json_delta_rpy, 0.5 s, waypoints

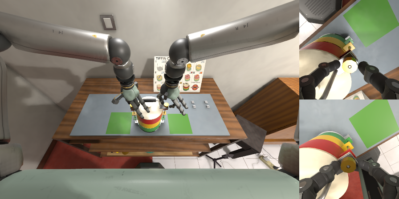R 459 -96 233, -1 0 -100, -49 -87 0, 30, tips 0 -25 145, 23 102 129, 0 23 146, -23 102 129. L 456 96 234, 0 0 -100, 66 75 0, 30, tips 0 25 145, 23 -101 131, 0 -23 146, -23 -99 132. Base. Head 0 52. Camera 131 0 697, 61 0 -79, 0 -100 0

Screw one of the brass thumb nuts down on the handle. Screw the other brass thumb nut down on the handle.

{"right": {"position": {"x": 0.3, "y": 0.6, "z": -1.0}, "rotation": {"roll": 0.0, "pitch": 0.1, "yaw": -1.6}, "grip": 0.16, "thumb": {"thumb_x": 0.0, "thumb_y": 5.0, "thumb_z": 0.0}, "index": {"index_x": 0.0, "index_y": -0.1, "index_z": 0.1}, "middle": {"middle_x": 0.0, "middle_y": -5.0, "middle_z": 0.0}, "ring": {"ring_x": 0.0, "ring_y": -0.8, "ring_z": 0.9}}, "left": {"position": {"x": -0.8, "y": 0.0, "z": -0.7}, "rotation": {"roll": 0.0, "pitch": 0.0, "yaw": -1.6}, "grip": 0.16, "thumb": {"thumb_x": 0.0, "thumb_y": -4.5, "thumb_z": 0.0}, "index": {"index_x": 0.0, "index_y": -2.3, "index_z": -2.5}, "middle": {"middle_x": 0.0, "middle_y": 5.0, "middle_z": 0.0}, "ring": {"ring_x": 0.0, "ring_y": -3.6, "ring_z": -3.6}}, "head": {"pan": 0.1, "tilt": 0.0}}
